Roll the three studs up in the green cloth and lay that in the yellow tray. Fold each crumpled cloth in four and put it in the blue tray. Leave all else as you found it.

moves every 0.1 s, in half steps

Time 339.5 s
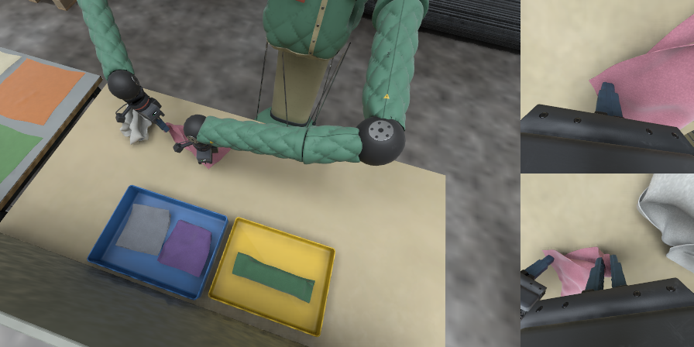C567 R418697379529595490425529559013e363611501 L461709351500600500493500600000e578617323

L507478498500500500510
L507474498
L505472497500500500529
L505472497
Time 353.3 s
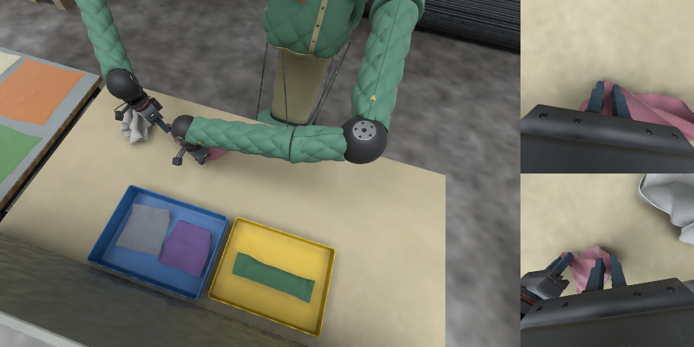C567 R421693376532594489440530574013e363611498 L451709352500600500425500566016e571621326

L501504502500500500494
L501504504
L501504504500500500496
hold
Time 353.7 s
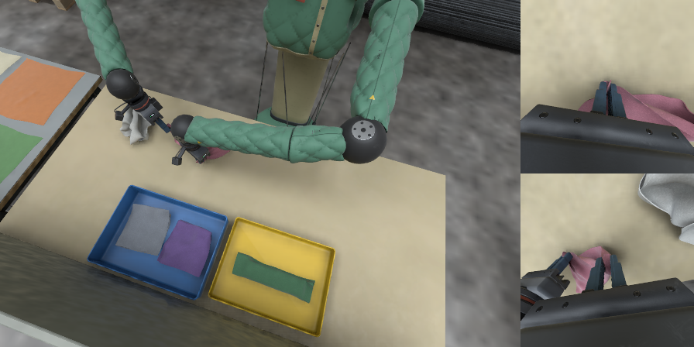C567 R421693376533594489440530574013e363611498 L451709352500600500425500566006e570621326

L501504502
L499504504
hold
hold
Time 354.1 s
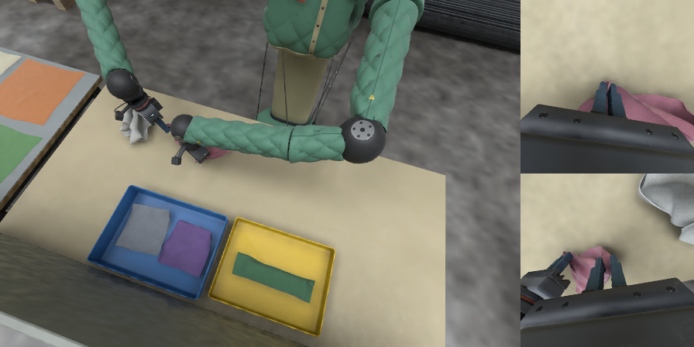C567 R421693376533594489440530574013e363611498 L451709352501600500425500566005e570621327

hold
hold
R504488499501504502500 L506478500500498502500
R505478497503508505500 L511452497500494502500
R507472496506512508500 L514438493500494500495e506468493
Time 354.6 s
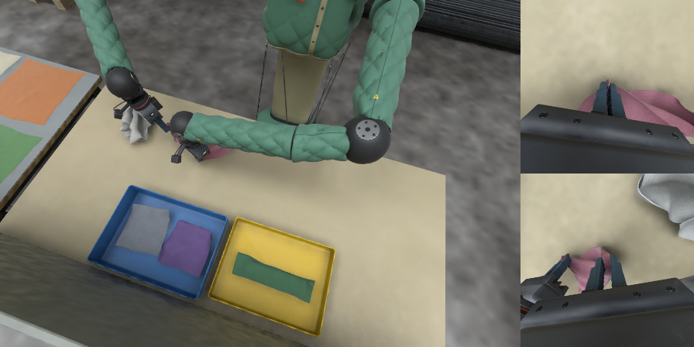C567 R421691376530595489442527577013e363610498 L452703352500600500423500564004e572619326

R510470494509516506500 L520436493500494500500
R511466490509518506500 L525438492500494500500
R514464487509520506500 L528442488500494500500
R517464484509522506500 L530442487500492500500
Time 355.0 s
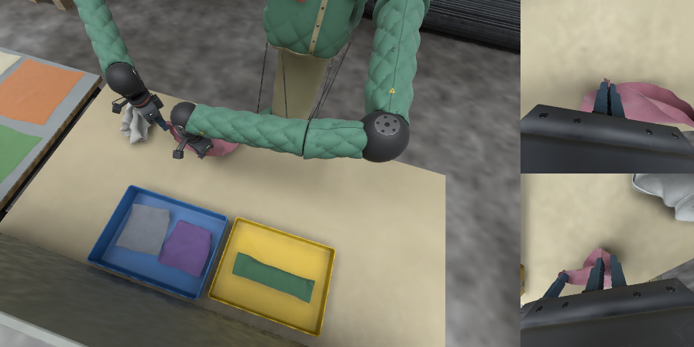C567 R423684373524597492453519586013e362610494 L457691349500600500421500561003e577611323

R519462482509524506500 L534444486500492500500
R521460481507526506500 L536446487500492500500e525472492
R521460481507526506500e501494457 L537444485500492500500
R522460479507524506500 L536446487500494498500
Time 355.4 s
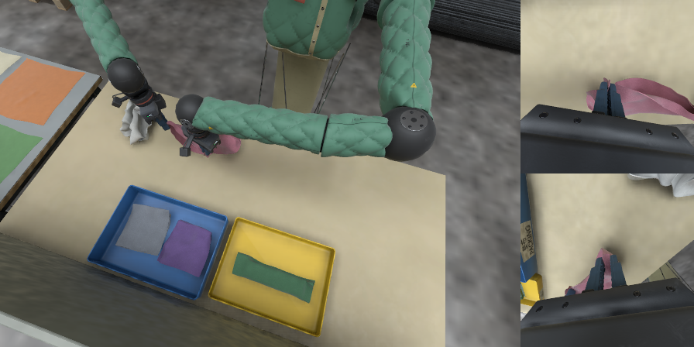C567 R427676369519598493469512594013e362609487 L464679345500600500417500556003e586604320

R522458479507522506500 L537448485500494500500
R522460477507522506500 L537448483500492500500
R523458475505522505500 L536446480500492500500
R525456473505520505500 L534448480500492500500
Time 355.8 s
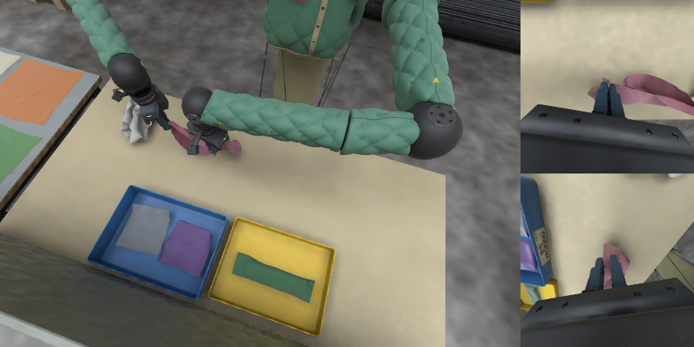C567 R431668363514599495485507599013e363607477 L471668341500600499414500552003e594598319

R526458471505520505500 L534450480500492500500
R529456468505520505500 L536448478500492500500e525476498
R529454468503520505500 L536450478500494498500
R529456468503520505500 L537450476500494500500
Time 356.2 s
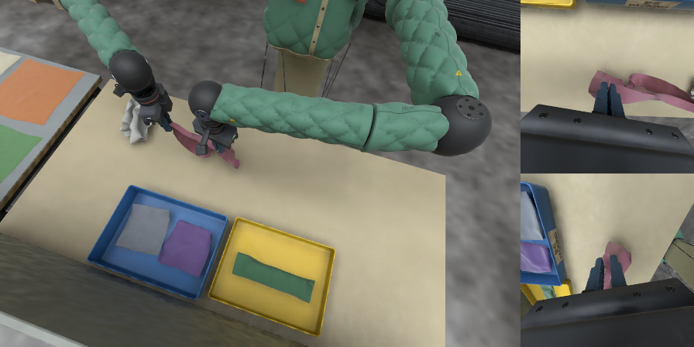C567 R436660357510599496498504600013e365606466 L478659337500600500412500547003e602592318

R531454469503520503500 L539450475500492500500
R531456467503518503500 L539450475500492500500
R531458467503516505500e516486438 L539452475500492500500
R534458465503516505500e519482435 L540454473500494500500
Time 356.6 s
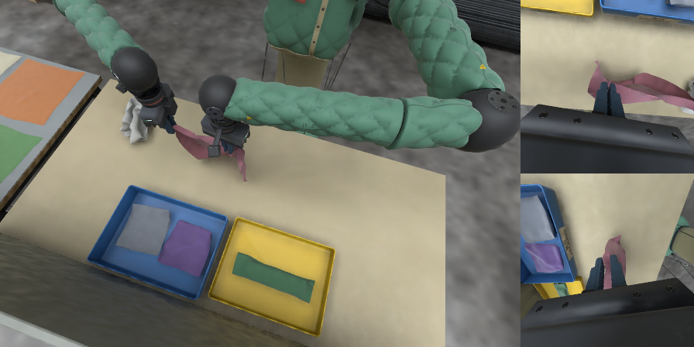C567 R443650348506600498514501599013e367603454 L487648330500600500409500542003e612587318

R534458465501516504500 L539456475500494500500
R535460468501514504500 L542458473500494500500
R536464470501512504500 L541462475500494500500e528484503
R539464469501512502500 L547460471500494500500
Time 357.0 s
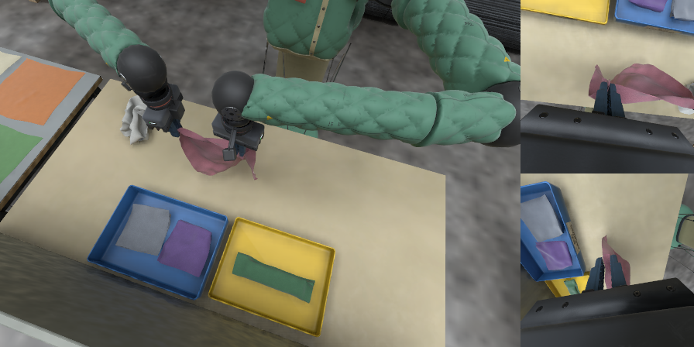C567 R450642341503600499524501597013e371599442 L495640324500600500407500538003e621583319

R542466465501510502500 L551460470500494500500
R546468464501510504500 L556464467500494498500
R548466465501508504500 L556464467500494498500
R543470470501506504500 L549470471500494500500
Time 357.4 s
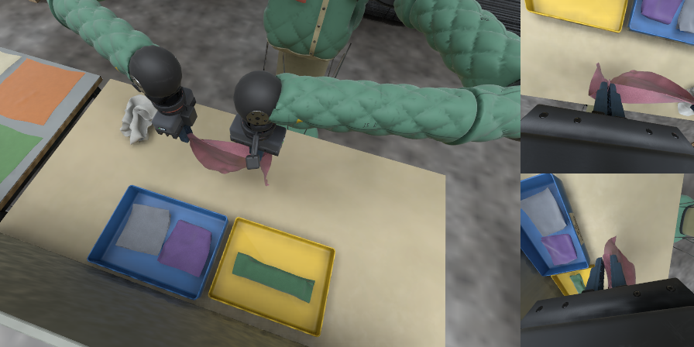C567 R459635333501600500531500595013e377596429 L506632316500600500406500534003e632580320

R533478477500506502500 L538476479
R519488490 L519486490
L506492500
R500496502500500500500
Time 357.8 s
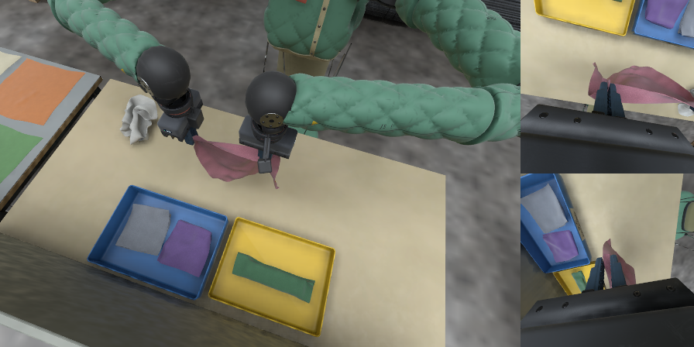C567 R463634330500600500533500595013e380595425 L510630314500600500406500533003e636579321

R500496502
hold
hold
hold
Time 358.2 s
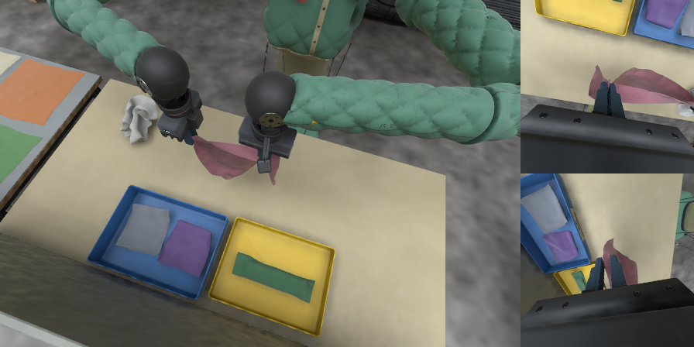C567 R463634330500600500532500595013e380595424 L510630314500600500406500533003e636579321

hold
L501498502
hold
hold
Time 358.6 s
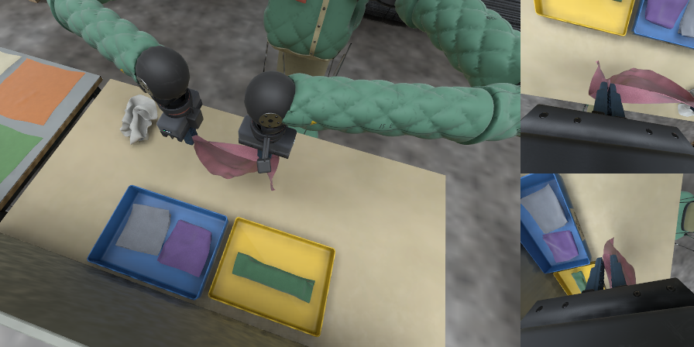C567 R462634330500600500532500595013e380595424 L510630314500600500406500533003e636579321

hold
hold
hold
hold
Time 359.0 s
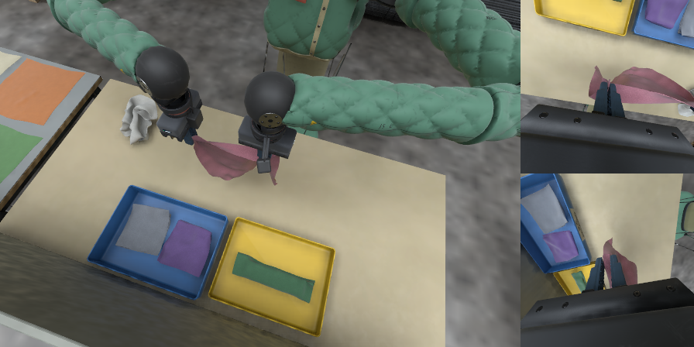C567 R462634330500600500533500595013e380595424 L510630314500600500406500533003e636579321

hold
hold
hold
hold
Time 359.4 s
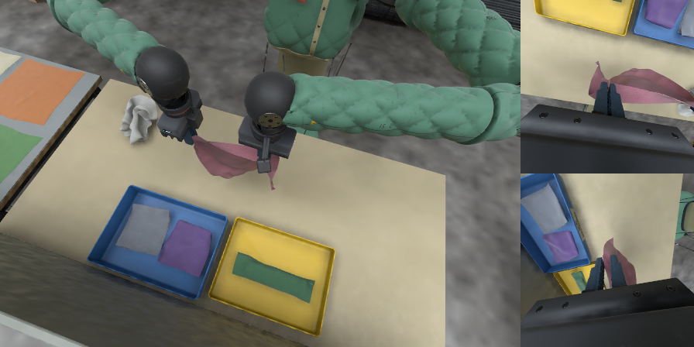C567 R462634330500600500533500595013e380595424 L510630314500600500406500533003e636579321

hold
hold
hold
hold
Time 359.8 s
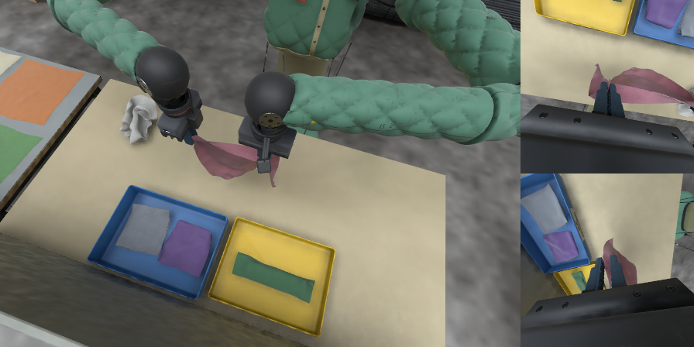C567 R462634330500600500533500595013e380595424 L510630314500600500406500533003e636579321

hold
hold
hold
hold
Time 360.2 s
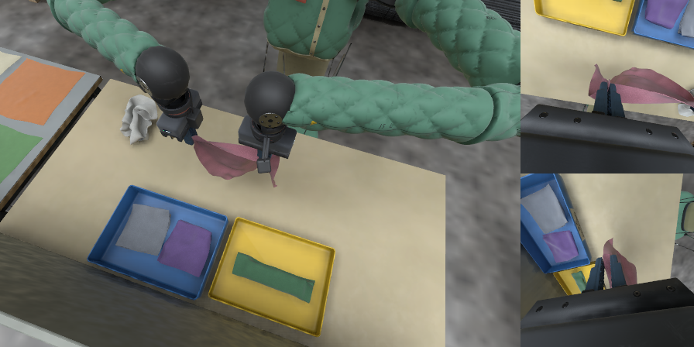C567 R462634330500600500533500595013e380595424 L510630314500600500406500533003e636579321

hold
hold
hold
hold
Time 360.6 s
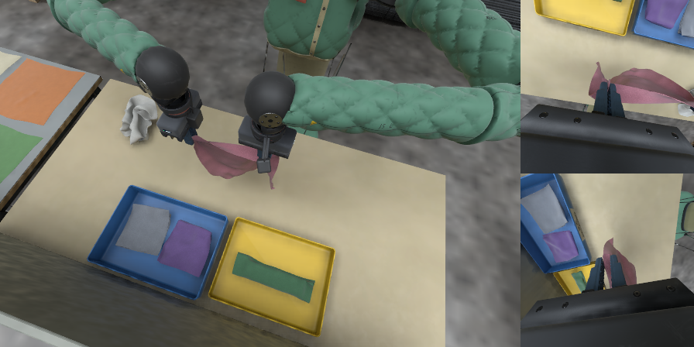C567 R462634330500600500533500595013e380595424 L510630314500600500406500533003e636579321

hold
hold
hold
hold
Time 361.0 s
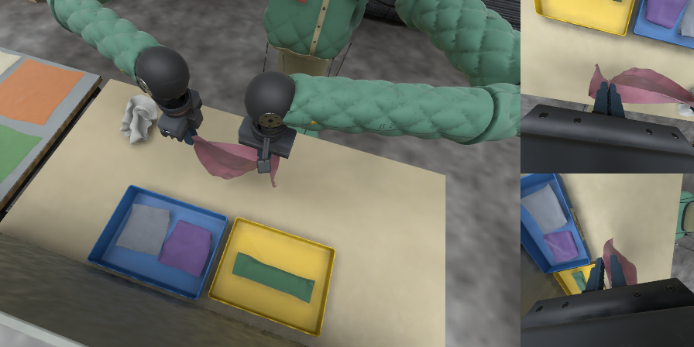C567 R462634330500600500533500595013e380595424 L510630314500600500406500533003e636579321

hold
hold
R503516503 L505516503500506500500e497514497
R503536505 L507534504500512500500e495520497
R502544507 L507542506500516500500
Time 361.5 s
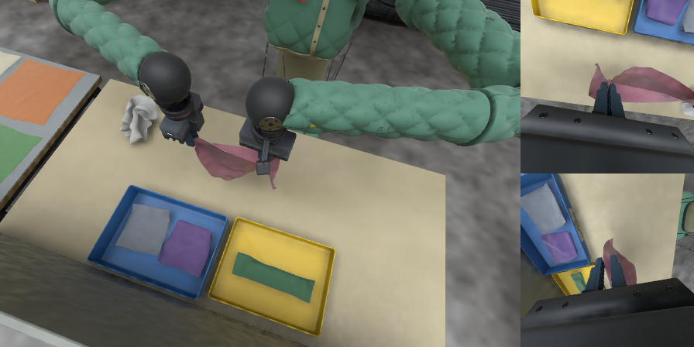C567 R463638331500600500532500595013e380597425 L510634314500600500407500537003e636580321

R501542511e500518500 L506542510500516500500
R505538520 L508540518500516500500
R509534529 L510536527500514500500
R510532534 L512532534500512500500
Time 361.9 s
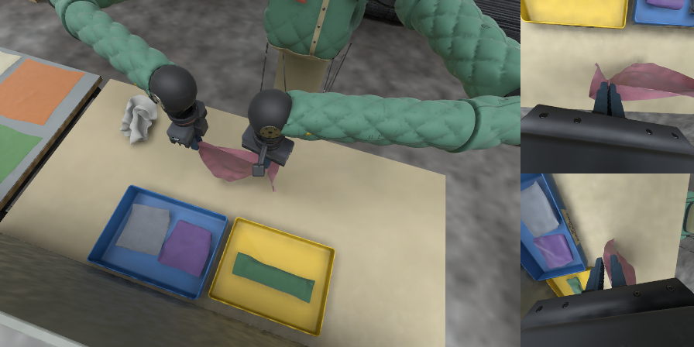C567 R463647334500600500533500595013e378600427 L511644318500600500412500548003e637585321

R510530535 L513530536500510500500
R510532535 L513532536500508500500
R510532535 L512532534
R510532535 L513530532500504500500e498514500
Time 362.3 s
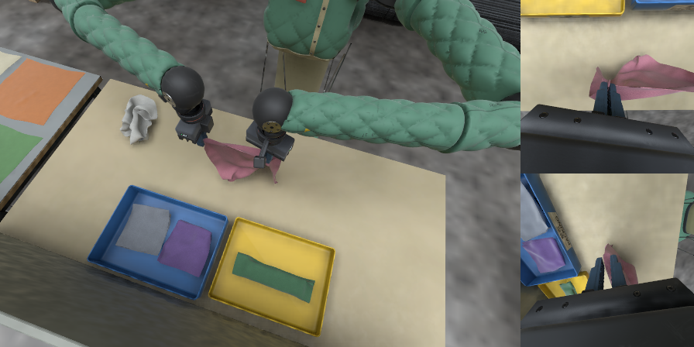C567 R465654341500600500533500595013e376604431 L513651325500600500415500552003e639590321

R512530536 L514530533e498516500
R512530536 L513530536500502500500
R512528536 L513528536500502500500
R511530538 L515530537
